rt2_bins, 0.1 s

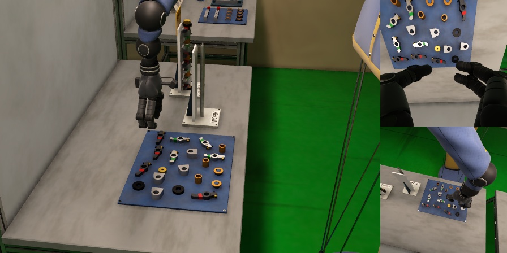R 806 -62 227, -1 0 -100, 23 97 0, 49, tips 0 -37 163, 15 34 161, -15 35 161. Base. Camera 667 1321 1022, 1 -86 -51, -100 -1 0

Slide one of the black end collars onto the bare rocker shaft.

0 131 131 120 128 128 125 172 128 130 127 128 128 128 128 128 128 128 128 128
